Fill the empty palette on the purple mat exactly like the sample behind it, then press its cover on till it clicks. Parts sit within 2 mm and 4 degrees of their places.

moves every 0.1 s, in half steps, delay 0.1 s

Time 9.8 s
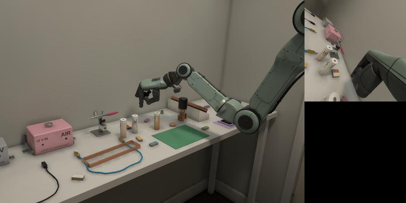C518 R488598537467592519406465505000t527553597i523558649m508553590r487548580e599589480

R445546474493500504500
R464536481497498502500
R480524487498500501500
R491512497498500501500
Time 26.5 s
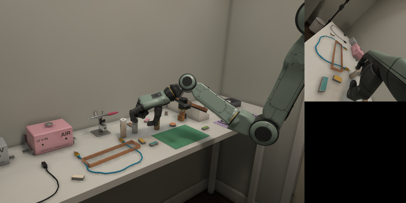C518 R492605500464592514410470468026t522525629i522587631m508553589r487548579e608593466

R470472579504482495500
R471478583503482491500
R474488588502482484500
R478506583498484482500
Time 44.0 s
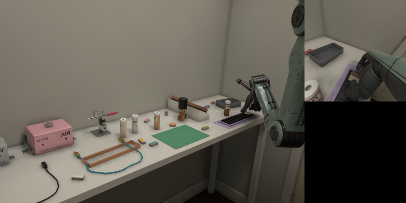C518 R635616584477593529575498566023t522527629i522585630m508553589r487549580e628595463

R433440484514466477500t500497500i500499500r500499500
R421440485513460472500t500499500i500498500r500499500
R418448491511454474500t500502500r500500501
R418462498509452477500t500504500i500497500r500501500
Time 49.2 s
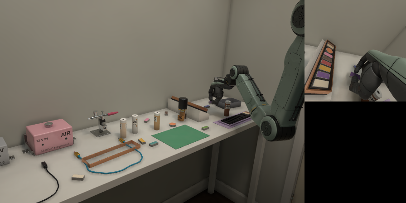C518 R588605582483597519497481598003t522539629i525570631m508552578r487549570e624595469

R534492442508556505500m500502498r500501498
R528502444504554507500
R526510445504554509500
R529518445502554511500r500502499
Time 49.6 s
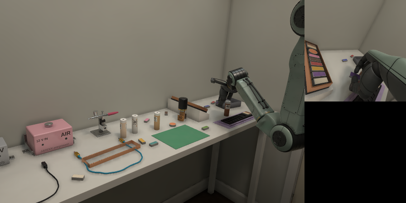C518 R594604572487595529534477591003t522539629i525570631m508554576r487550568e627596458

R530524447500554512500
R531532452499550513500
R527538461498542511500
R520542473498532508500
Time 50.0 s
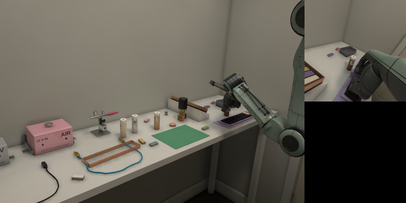C518 R601609561489593535568481571004t522539629i525570631m508554576r487552567e632596450

R514540481499520506500
R506530491
R501520497
hold
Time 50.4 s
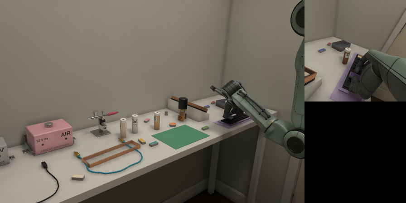C518 R604616558490593536577484562004t522539629i525570631m508554576r487552567e634595447

hold
R500500500500502500500
hold
hold
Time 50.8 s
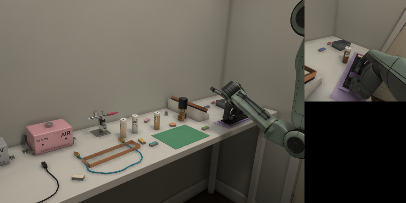C518 R604617558491593536577484561004t522539629i525570631m508554576r487552567e634595447

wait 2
R503500498509498506500
R506502498515498512500
R503504498511500510500
R502506499
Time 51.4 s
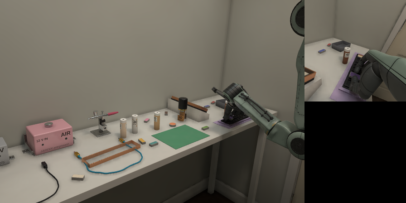C518 R604617558487590541578484561004t522539629i525570631m508554576r487552567e636595443

R500506500
R499506498
R500502496
R498500494497498502500
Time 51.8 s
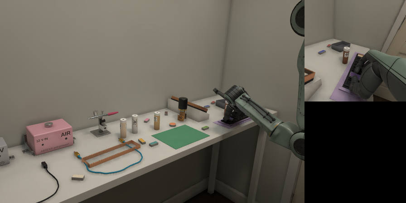C518 R604619557485589542578484561004t522539629i525570631m508554576r487552567e637594442

R499502498487498506500
R501506502481500508500
R503506505481500508500
R502506506484498508500
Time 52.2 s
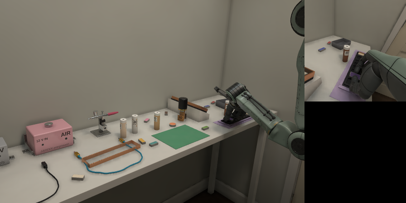C518 R604619557482592535578492562003t523540629i524570631m508554576r487552567e635595444

R499502503489498505500
hold
R500500500
hold
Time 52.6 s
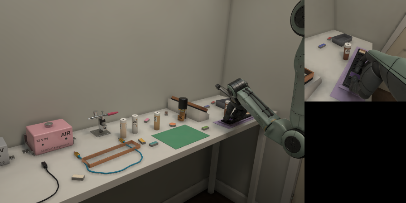C518 R604620557478594527578500563003t523540629i524570631m508554576r487552567e633595447

hold
Rt500504498i501495497
Rt500501499i500498499
Rt500499500i500501500
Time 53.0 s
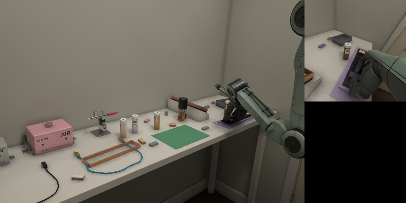C518 R604620557478594527578500563003t523540629i524570631m508554576r487552567e633595447

hold
Rt500499500i500502500
Rt500498500i500502500m500500501r500500501
Rt500496500i499505500m500499506r500498505
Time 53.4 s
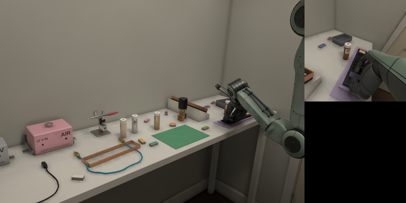C518 R604620557478594527578500563005t523539629i524572631m508554576r487552567e633595447

Rt500495500i499506499m500498509r500496508
Rt499497500m500498509r500497508
Rm500500507r500499506
Rm500501505r500500505
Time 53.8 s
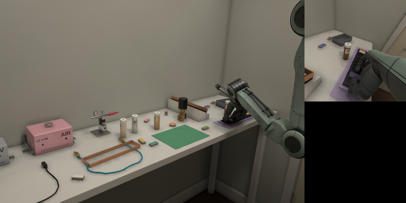C518 R604620557478594527578500563011t522534629i523577630m508552585r487549575e633595447

hold
hold
R498480501
R492458503503496498500
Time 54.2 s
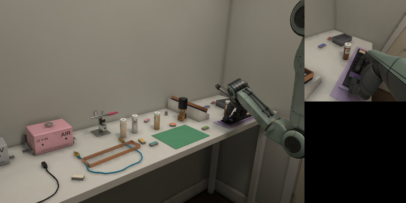C518 R604620557478594527578500563012t522534629i523578630m508553589r487549579e633595447

R472450509507482493500
R452448514513468487500
R435446521517456482500
R424446523517448479500
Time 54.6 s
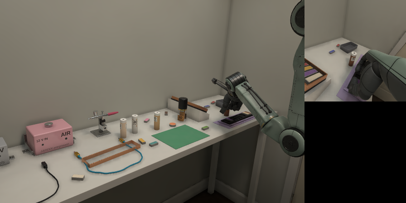C518 R596608560480593530565489575012t522534629i523578630m508553589r487549579e632596450

R423450524517444479500
R423456528519444481500
R424466530517444482500
R424474530514442481500
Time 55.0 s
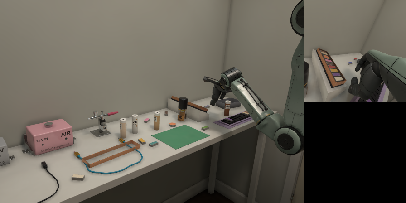C518 R579598566482592534525471592012t522534629i523578630m508553589r487549579e629596454

R425482532514442481500
R426488533512442482500
R425494535510440482500
R425496535508440483500
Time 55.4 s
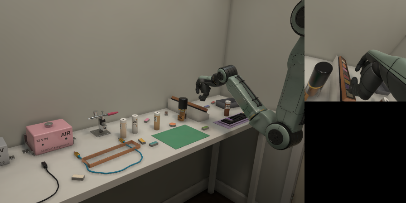C518 R562594573481592535478462590012t522534629i523578630m508553589r487549579e624596462

R424500533505442482500
R424506530501442480500
R425512525499440479500
R425520520496440479500
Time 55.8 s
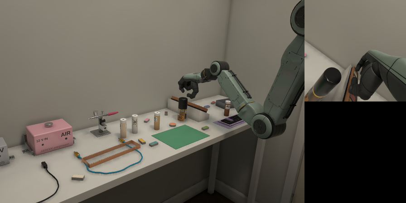C518 R545595579482594529436467569012t522534629i523578630m508553589r487549579e616593477

R428530514491442479500
R432538506487444480500
R444546503484448482500
R455550501483452485500
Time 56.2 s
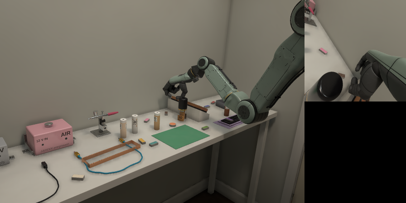C518 R530602581489598515408484536012t522534629i523578630m508553589r487549579e606585495

R465548501485460488500
R475542502487466492500
R485530503490476495500
R491518501493486497500
